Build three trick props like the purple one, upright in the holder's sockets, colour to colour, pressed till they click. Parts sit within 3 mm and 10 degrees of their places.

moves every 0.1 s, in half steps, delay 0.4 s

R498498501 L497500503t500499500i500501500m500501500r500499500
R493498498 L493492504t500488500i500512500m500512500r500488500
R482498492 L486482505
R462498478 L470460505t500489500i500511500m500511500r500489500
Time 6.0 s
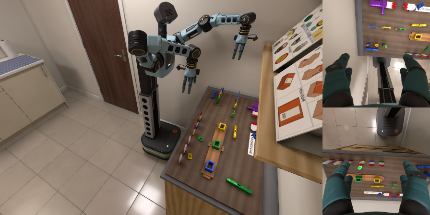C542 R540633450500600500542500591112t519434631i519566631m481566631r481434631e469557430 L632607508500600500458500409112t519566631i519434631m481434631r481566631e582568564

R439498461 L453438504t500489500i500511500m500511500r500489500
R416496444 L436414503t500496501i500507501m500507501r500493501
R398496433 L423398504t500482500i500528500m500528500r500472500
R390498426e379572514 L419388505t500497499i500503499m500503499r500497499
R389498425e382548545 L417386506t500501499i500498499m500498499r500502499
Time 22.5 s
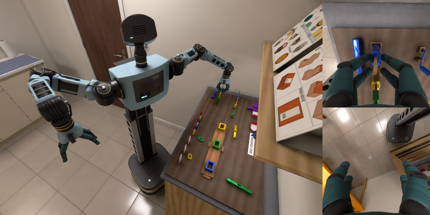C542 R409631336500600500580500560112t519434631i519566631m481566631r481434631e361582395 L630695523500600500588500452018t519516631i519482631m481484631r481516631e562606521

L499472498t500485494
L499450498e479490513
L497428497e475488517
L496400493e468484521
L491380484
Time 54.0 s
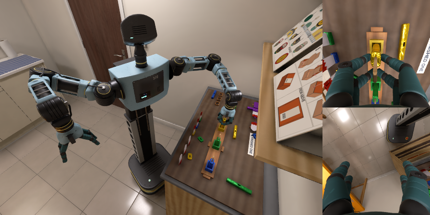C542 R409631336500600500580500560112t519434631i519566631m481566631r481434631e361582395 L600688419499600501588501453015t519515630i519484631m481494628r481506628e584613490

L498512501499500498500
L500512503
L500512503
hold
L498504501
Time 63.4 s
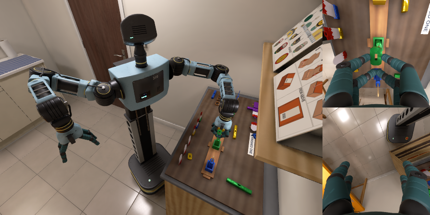C542 R409631336500600500580500560112t519434631i519566631m481566631r481434631e361581395 L578673382500600500588500452020t519518630i519481631m481494626r481506626e588617458

L501510502
L500512503
L500512503
L500512503
L500512503
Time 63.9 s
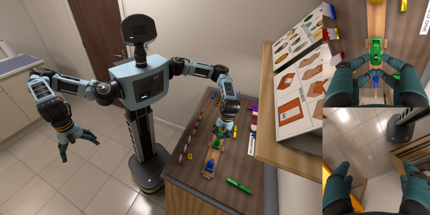C542 R409631336500600500580500560112t519434631i519566631m481566631r481434631e361581395 L580675382500600499588500452020t519518630i519481631m481494626r481506626e587617459

L498512501
L498514501
L498512501
L500512503
L500512503
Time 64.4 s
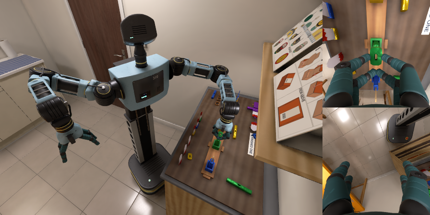C542 R409631336500600500580500560112t519434631i519566631m481566631r481434631e361581395 L580678382500600499588500452020t519518630i519481631m481494626r481506626e587618459

L500514503
L500514503
L500512503
L500512503
L498512501
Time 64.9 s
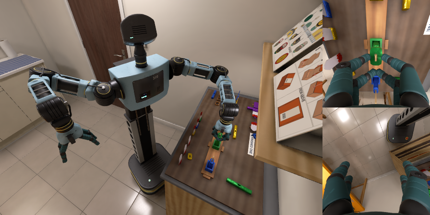C542 R409631336500600500580500560112t519434631i519566631m481566631r481434631e361581395 L580681382500600499588500452020t519518630i519481631m481494626r481506626e587619458

L498512501
L498512501
L500512503
L500512503
L500512503
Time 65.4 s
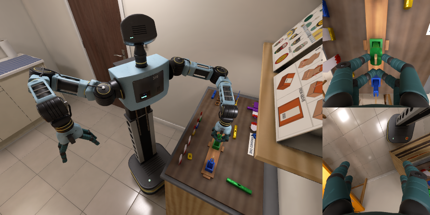C542 R409631336500600500580500560112t519434631i519566631m481566631r481434631e361581395 L580683382500600499588500452020t519518630i519481631m481494626r481506626e587620458

L500510503
hold
hold
L498502501
hold
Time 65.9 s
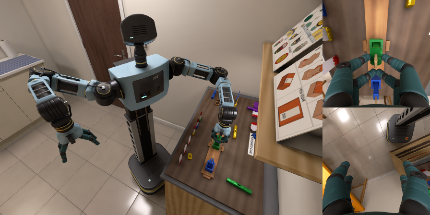C542 R409631336500600500580500560112t519434631i519566631m481566631r481434631e361581395 L580686382500600499588500452020t519518630i519481631m481494626r481506626e587621458

hold
L501500502t500494499i500511497m500503499r500497499
L501496502t500499500i500499500m500501500r500501500
L500488503t500502500i500498500m500498500r500502500
L500478503t500504500i500496500m500496500r500504500
L498456501t500511500i500490500m500485502r500514502
L500434503t500517500i500484500m500477504r500522504
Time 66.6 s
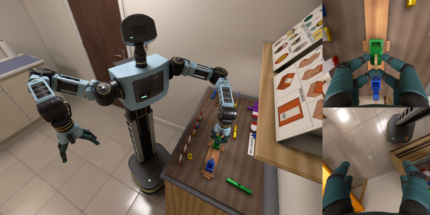C542 R409631336500600500580500560112t519434631i519566631m481566631r481434631e361581395 L580686382500600500588500452022t519518631i519481631m481494627r481507627e587621458

L500418503t500512500i500489500m500478503r500521503
L500416503501500502500m500484502r500515502
L498430501r500509501e505470496
L498450501m500495501
L498472501
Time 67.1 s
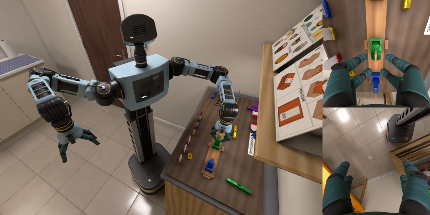C542 R409631336500600500580500560112t519434631i519566631m481566631r481434631e361581395 L580677382500600499588500452050t519533631i519467631m481475630r481525630e587618459

hold
L500496503r500501500
hold
hold
B501500496
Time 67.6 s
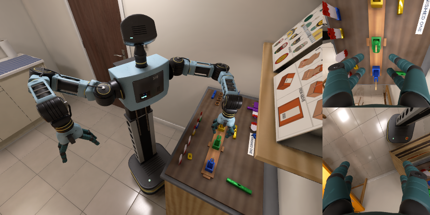C542 R409631336500600500580500560112t519434631i519566631m481566631r481434631e361582395 L580667382499600500588501452053t519534631i519466631m481466631r481534631e588614458

B503502484
B505504466
B508505449
B510506437
B511507431
B511507431
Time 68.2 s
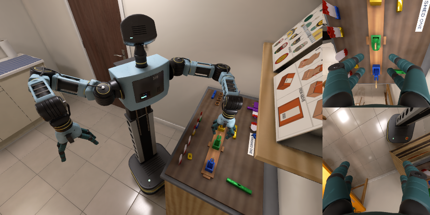C542 R405631338500600500583500556112t519434631i519566631m481566631r481434631e360582399 L578667377499600500586501448053t519534631i519466631m481466631r481534631e590614452

B510506436
B508505447
B506504462
B503502481
hold
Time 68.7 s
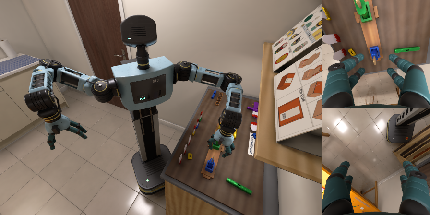C542 R388631351500600500594500535112t519434631i519566631m481566631r481434631e358582422 L565667349499600500571501430053t519534631i519466631m481466631r481534631e593614420

hold
hold
hold
hold
L506498513
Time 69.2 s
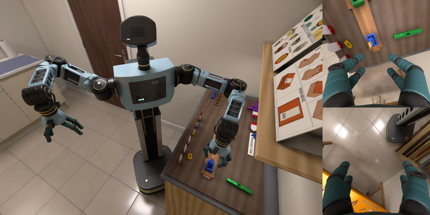C542 R383631356500600500596500528112t519434631i519566631m481566631r481434631e358582429 L559667341499600500566501425053t519534631i519466631m481466631r481534631e593614410

L513498526500498500500
L531508550500494500500
L551520567500490500500
L575538576500486500500
L593548575500484500500
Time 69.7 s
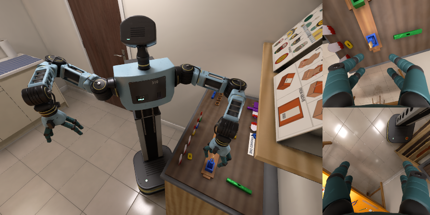C542 R383631356500600500596500529112t519434631i519566631m481566631r481434631e358582428 L560667343499600500566501425053t519534631i519466631m481466631r481534631e594614412

L606558569500480500500
L612560561502478499500
L616560555502476499500
L617558554502474499500
L620554554500472500500
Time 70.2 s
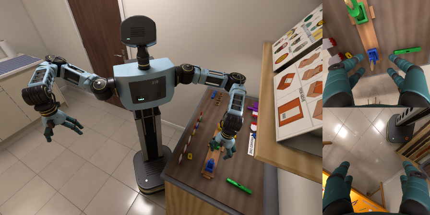C542 R383631357500600500596500528112t519434631i519566631m481566631r481434631e358582428 L575674357499600500573500432053t519534631i519466631m481466631r481534631e599614429

L618552556499472498500
L620548557500472497500
L619544560500472497500
L621538564500472497500
L619532568499472498500
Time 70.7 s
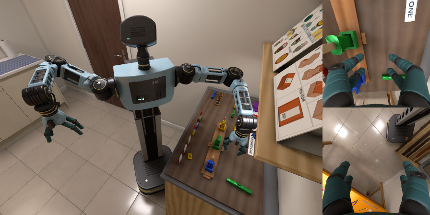C542 R383631356500600500596500529112t519434631i519566631m481566631r481434631e358582428 L600686367498600500585501447053t519535631i519466631m481466631r481534631e600613442

L619528574500474497500
L616524577500474497500
L617522578500476497500
L614518578499478498500
L606518575499482498500
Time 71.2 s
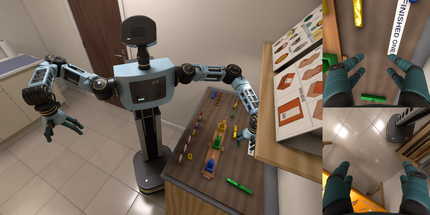C542 R383631356500600500596500529112t519434631i519566631m481566631r481434631e358582428 L625695381499600500594501465053t519535631i519466631m481466631r481534631e600612447

L593516570502486499500
L572514554
L547512536502494499500
L524508519
hold
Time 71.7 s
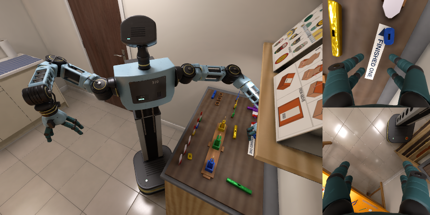C542 R384631357500600500596500529112t519434631i519566631m481566631r481434631e358582428 L648699396499600500598501480053t519535631i519466631m481466631r481534631e600614447

hold
hold
hold
hold
hold
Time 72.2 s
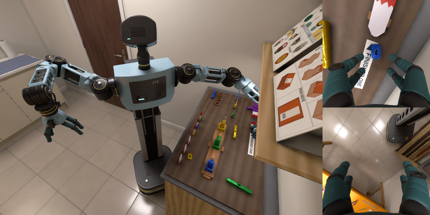C542 R384631356500600500596500528112t519434631i519566631m481566631r481434631e358582428 L655701401499600500598501482053t519535631i519466631m481466631r481534631e600616444

L497498500
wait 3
L496516501499500498500t500494500i500506500m500506500r500494500
L496534501t500488500i500512500m500512500r500488500
L497544503i500512500m500512500r500488500
L498540501t500488500i500512500m500513500r500488500
L498526501t500499500i500503500m500503499r500497500
Lt500495499i500509498m500509497r500491498
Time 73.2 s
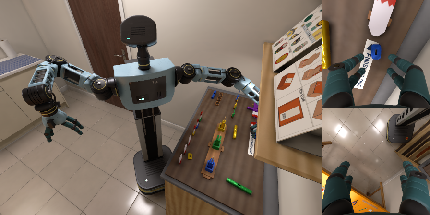C542 R383631357500600500596500529112t519434631i519566631m481566631r481434631e358582428 L654703401500600500598500482044t519530631i519470631m481470631r481530631e600616444

Lt500499500i500502500m500503499r500498500
Lt500493498i500509497m500510497r500491497
Lt500490497i500515495m500514495r500486495
L498498501t500487496i500519493m500517494r500484494
L498488501t500489496m500512495
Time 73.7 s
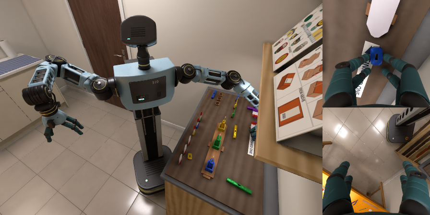C542 R383631356500600500596500528112t519434631i519566631m481566631r481434631e358582428 L654709401500600500598500482024t519520631i519481630m481482630r481518630e599619442

L499478498t500488496i500519493m500508497r500493497
L492472491m500506498
L480474480
L460476461500502500500
L440478441500504500500
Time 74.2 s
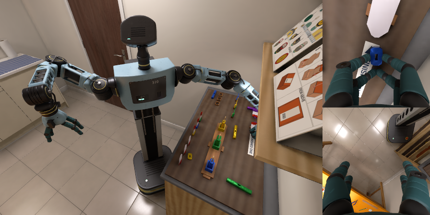C542 R384631356500600500596500528112t519434631i519566631m481566631r481434631e358582428 L654707401500600500598500482020t519518630i519482630m481494626r481507627e600618442

L423480421500508500500e503486495
L411480411500508500500
L404480406500510500500
L400478404498510501500
L398474409498512501500
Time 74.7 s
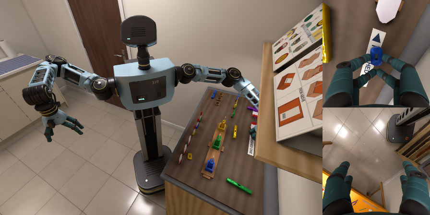C542 R384631357500600500596500528112t519434631i519566631m481566631r481434631e358582428 L646703392501600500598499480020t519518630i519482630m481495627r481507627e600615444

L398470411498514501500
L395464417501514502500
L393460421501514502500
L391454425501514502500
L390450429498514501500
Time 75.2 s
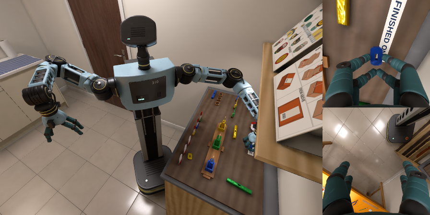C542 R383631356500600500596500529112t519434631i519566631m481566631r481434631e358582428 L626698372501600500596499472020t519518630i519482630m481495627r481507627e600615439

L388446436498514501500e494496454
L386444443498514501500e494492457
L386442449500512500500e492492451
L384442453500512500500e489496448
L381444456501512502500e485498444
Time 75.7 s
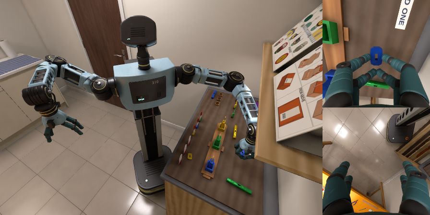C542 R383631356500600500596500529112t519434631i519566631m481566631r481434631e358582428 L603689356501600500593499463020t519518630i519482630m481495627r481507627e599616431

L381446458500510503500e484492442
L389454465500508503500e481496442
L404462473498506501500
L427478481
L451494490
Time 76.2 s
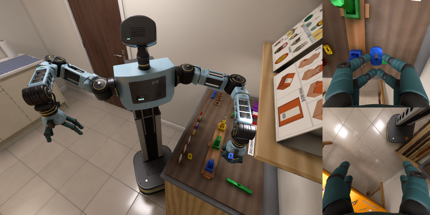C542 R383631356500600500596500529112t519434631i519566631m481566631r481434631e358581428 L579677346501600500589500455020t519518630i519482630m481495627r481507627e597615420

L473502497501502502500
hold
hold
hold
hold
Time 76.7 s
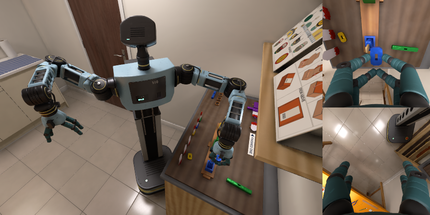C542 R383631356500600500596500529112t519434631i519566631m481566631r481434631e358582429 L564673341500600500588500453020t519518630i519482630m481495627r481507627e594615412

hold
L503500503
hold
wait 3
L498498507
L495498510
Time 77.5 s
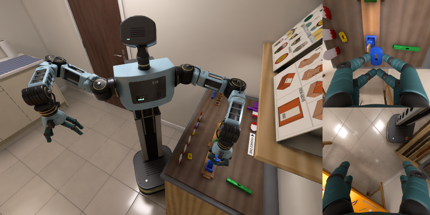C542 R383631356500600500596500528112t519434631i519566631m481566631r481434631e358582429 L564673341500600500588500452020t519518630i519482630m481495627r481507627e594615412

L493500514
L491500514
L491500514
L491500514
L492502515
L493504514
L493504514
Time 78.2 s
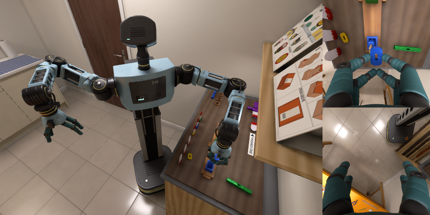C542 R383631356500600500596500529112t519434631i519566631m481566631r481434631e358582429 L562673343500600500588500452020t519518630i519482630m481495627r481507627e594615413

L494506511498500501500
L495508507
L498512504
L500512503
L500514503
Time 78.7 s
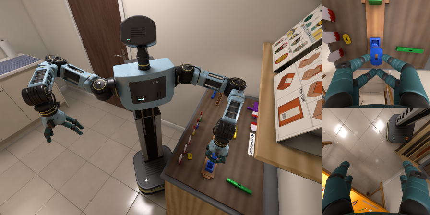C542 R383631356500600500596500529112t519434631i519566631m481566631r481434631e358582428 L561674346500600500588500452020t519518630i519482630m481495627r481507627e595615414

L500512503
L500512503
L500512503
L500512503
L498512501
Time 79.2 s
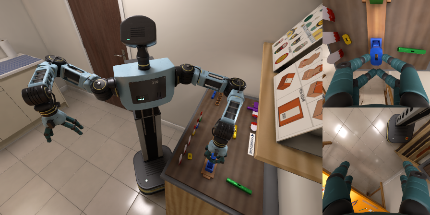C542 R383631356500600500596500528112t519434631i519566631m481566631r481434631e358582428 L560676346499600500588500452020t519518630i519482630m481495627r481507627e595616415

L500512500
L500512500
L501514502
L500514503
L501512504
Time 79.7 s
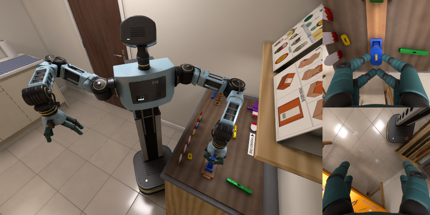C542 R383631356500600500596500528112t519434631i519566631m481566631r481434631e358582428 L560679346499600500588500452020t519518630i519482630m481495627r481507627e595617415

L500512503
L500512503
L500512503
L501512502
L501512502
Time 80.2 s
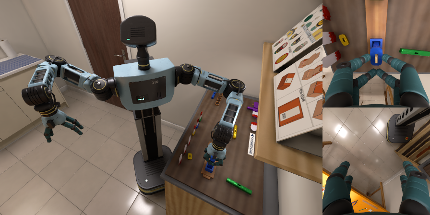C542 R383631356500600500596500529112t519434631i519566631m481566631r481434631e358582428 L560682346499600500588500452020t519518630i519482630m481495627r481507627e594618414

L501512502
L500512503
L500512503
hold
hold
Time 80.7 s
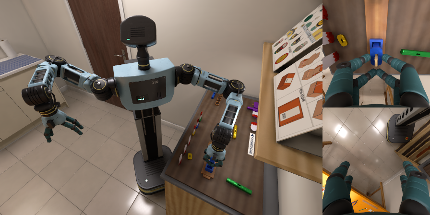C542 R383631356500600500596500528112t519434631i519566631m481566631r481434631e358582428 L560685346499600500588500452020t519518630i519482630m481495627r481507627e594619414

hold
L501498502t500494499i500510497m500503499r500497499
L501496502t500499500i500499500m500501500r500501500
L501486502t500502500i500498500m500498500r500502500
L500470503t500504500i500496500m500496500r500504500
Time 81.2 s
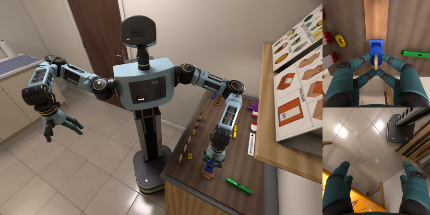C542 R383631356500600500596500528112t519434631i519566631m481566631r481434631e358582428 L560686346499600500588500452021t519519630i519482630m481495627r481507627e594619414

L500440503t500511500i500490500m500483502r500514502
L500412503500504500500t500524500i500477500m500469504r500528504
L501386504500522500500t500519500i500480500m500470503r500529503
L504372507500544500500i500486500m500478502r500522502
L510374518500564500500m500488500r500512500e509450511
L517388528500576500500m500494500r500506500
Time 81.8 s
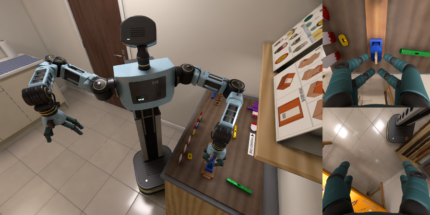C542 R383631356500600500596500529112t519434631i519566631m481566631r481434631e358582429 L560678346499600499588500452043t519530631i519471631m481481629r481519629e595617415

L527414543502578499500
L535442555502578499500
L540474563502578499500m500499500
L542500569500580500500
L540518569500580500500r500501500
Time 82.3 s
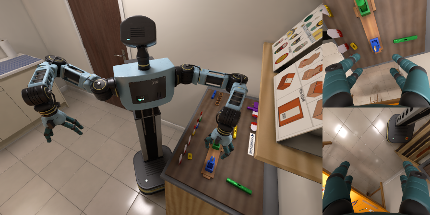C542 R383631356500600500596500529112t519434631i519566631m481566631r481434631e358582428 L563654350499600499560500420068t519542631i519458631m481459631r481541631e597608418

L535528567500580500500
L533532564502580499500
L529532563502582499500
L524528564502582499500
L516520566500582500500
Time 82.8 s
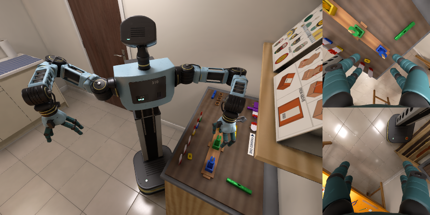C542 R383631356500600500596500528112t519434631i519566631m481566631r481434631e358582428 L571653363499600499507499400068t519542631i519458631m481458631r481542631e600607434

L504508565500580500500
L488494559500578500500
L470480542500578500500
L456470523501578502500
L447466504501580502500
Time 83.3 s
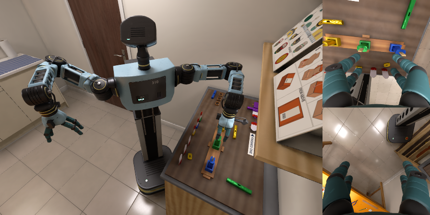C542 R383631356500600500596500529112t519434631i519566631m481566631r481434631e358582428 L576659376500600499451499413068t519542631i519458631m481458631r481542631e600606449

L442466492503580500500
L441470485500580500500
L440476481500580500500
Re500498500 L439486476500580500500e501500435
L439498473500582500500
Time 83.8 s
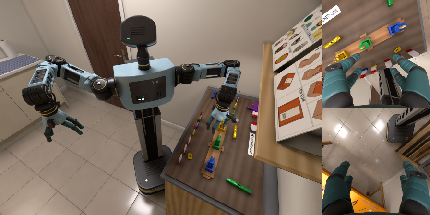C542 R383631357500600500596500528112t519434631i519566631m481566631r481434631e358582428 L567653381499600500411499454068t519542631i519458631m481458631r481542631e600606449

L442514474500580500500
L446528475498580501500
L453542477498580501500
L460552482498582501500
L467562484500582500500
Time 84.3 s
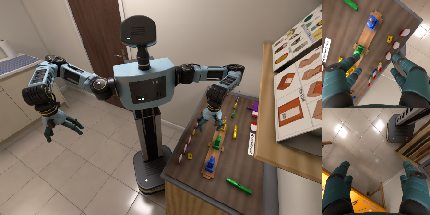C542 R383631356500600500596500529112t519434631i519566631m481566631r481434631e358581428 L555651376500600500401500511068t519542631i519458631m481458631r481542631e601606436

L472568487500580500500
L478572490500580500500e494518476
L482576492498580501500e493522483
L486580493498582501500e495524488
L488586495498582501500e491526484
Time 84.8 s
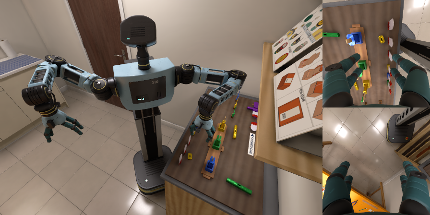C542 R383631356500600500596500528112t519434631i519566631m481566631r481434631e358581428 L546662371500600501424500564068t519542631i519458631m481458631r481542631e599611426

L490594498498582501500
L490600498498580501500
L494604500498574501500
L496602501497566500500
L498584501497550500500
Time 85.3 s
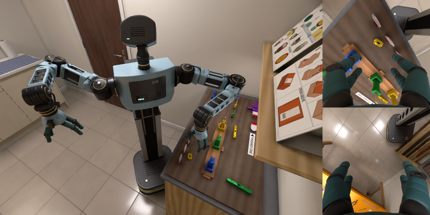C542 R383631356500600500596500528112t519434631i519566631m481566631r481434631e358582428 L543680369500600501472499596068t519542631i519458631m481458631r481542631e597616422

L498560501497534500500
L500532503500518500500
L500514503500508500500
hold
hold
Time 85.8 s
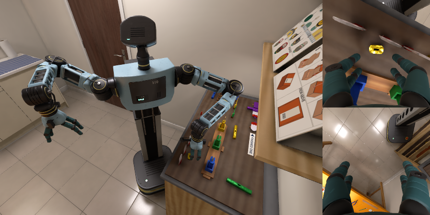C542 R383631356500600500596500528112t519434631i519566631m481566631r481434631e358582428 L542699369500600500516500599068t519542631i519458631m481458631r481542631e595623419

hold
L498516501t500487500i500512500m500512500r500488500
L497534500497498500500
L498544501t500488500i500512500m500512500r500488500
L498540501t500495500i500511500m500510500r500489500
L500526503t500496500i500505500m500505500r500495500
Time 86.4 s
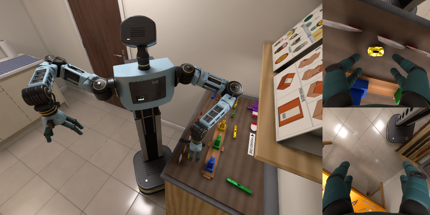C542 R383631356500600500596500528112t519434631i519566631m481566631r481434631e358582428 L542701369500600500520500598065t519540631i519459631m481459631r481541631e595624419

L500512503t500496500i500505500m500505500r500495500
Lt500497500i500504499m500504499r500496499
Lt500493498i500513496m500511497r500489497
Lt500489497i500520494m500517495r500483495
L501498502t500488497i500521494m500516495r500484495
